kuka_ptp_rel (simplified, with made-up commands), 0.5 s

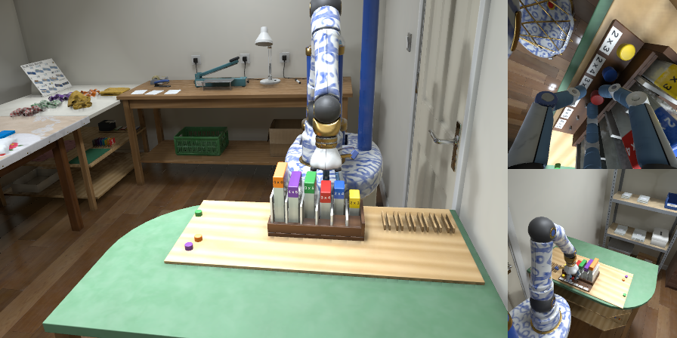R joints -11 6 -7 140 0 29 4, 368 21 50, 10 0 -99, 99 0 10, 23, tips 0 -19 147, 17 9 147, -17 10 147. Torso joints 514. Base. Camera 1473 51 596, -91 -19 -38, -18 98 -5

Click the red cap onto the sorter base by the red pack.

PTP_REL {A1 -0.02, A2 1.15, A3 0.11, A4 0.18, A5 0.24, A6 -1.31, A7 -0.06}
GRIP(19.2)
